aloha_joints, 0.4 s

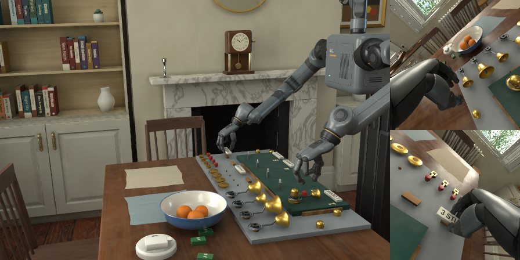R joints 13 52 -45 93 19 -41 50, 565 -295 64, 0 0 -100, 100 4 0, 19, tips 17 29 123, 25 65 125, 6 64 124, -13 40 60. L joints -11 98 -30 111 39 -19 58, 477 475 184, 0 0 -100, -100 -3 0, 29, tips 16 -24 123, 26 -70 124, 6 -70 124, -13 -40 66. Torso joints 764. Base. Camera 1011 1602 654, -14 -96 -24, -99 15 -3
[-0.191, 1.702, -0.527, 1.940, 0.680, -0.333, 1.018, 0.31, 0.016, -0.024, 0.123, 0.026, -0.070, 0.124, 0.006, -0.070, 0.124, -0.013, -0.040, 0.066, 0.229, 0.911, -0.779, 1.631, 0.339, -0.708, 0.866, 0.20, 0.017, 0.029, 0.123, 0.025, 0.065, 0.125, 0.006, 0.064, 0.124, -0.013, 0.040, 0.060, 0.764, 0.000, 0.000, 0.000]

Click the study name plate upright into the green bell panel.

[-0.191, 1.707, -0.526, 1.942, 0.684, -0.331, 1.019, 0.30, 0.016, -0.024, 0.123, 0.025, -0.070, 0.124, 0.006, -0.070, 0.124, -0.013, -0.040, 0.066, 0.167, 0.944, -0.776, 1.900, 0.238, -0.902, 0.988, 0.04, 0.019, 0.044, 0.119, 0.024, 0.056, 0.123, 0.006, 0.057, 0.122, -0.013, 0.041, 0.058, 0.763, 0.000, 0.000, 0.000]
